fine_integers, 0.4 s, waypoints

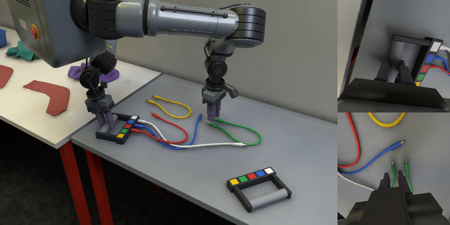R 424 -254 852, 0 0 -100, 97 26 0, 25. L 113 19 819, 10 -17 -98, 51 -84 20, 27. Base. Camera -376 -987 1589, 52 65 -55, 77 -64 -4
42377,-25378,85235,-19172,-24887,30,2524,11339,1878,81893,28356,7901,792,2679,0,0,0

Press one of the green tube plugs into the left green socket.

42540,-25306,81278,-19048,-24977,18,2524,11333,1882,81942,28288,7886,842,0,-16,8,1
